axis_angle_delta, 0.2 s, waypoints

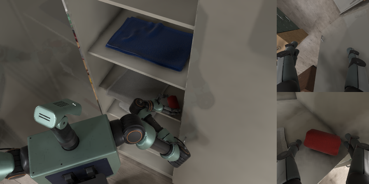R 311 -519 357, 9 -88 -47, -97 -18 14, 117, tips 0 -68 146, 12 66 147, -12 66 146. L 314 327 581, 0 0 -100, 0 -100 0, 126, tips 0 75 145, 12 -74 147, -12 -74 147. Camera -436 -177 1691, 55 -11 -83, -29 -96 -6

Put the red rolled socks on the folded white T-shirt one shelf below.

right position: 0.0 0.0 0.0; gripper: 10.6; thumb: 0.0 0.6 0.0; index: 0.0 -0.5 0.0; middle: 0.0 -0.6 0.0
left position: 0.0 0.0 0.0
